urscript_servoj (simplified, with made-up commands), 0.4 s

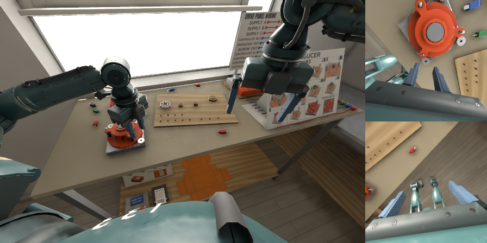R joints 115 30 -91 102 -67 96 -107, 408 -86 219, 0 0 -100, 0 -100 0, 110. L joints 76 63 -69 123 89 -101 -45, 375 257 90, 1 0 -100, 97 -23 1, 35. Torso joints 396. Base. Camera 109 21 430, 71 19 -68, 26 -97 0
right: servoj([2.0027, 0.5184, -1.5969, 1.7781, -1.1636, 1.6755, -1.8649])
right: rq_move(0)
left: servoj([1.3315, 1.1082, -1.1983, 2.1491, 1.5589, -1.7550, -0.7816])
left: rq_move(174)
set_torso([0.396])
set_base([0.000, 0.000, 0.0000])

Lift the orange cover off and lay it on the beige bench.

left: servoj([1.3669, 1.1901, -1.1473, 2.0774, 1.6085, -1.8064, -0.7194])
left: rq_move(110)
set_base([0.000, 0.000, 0.0001])
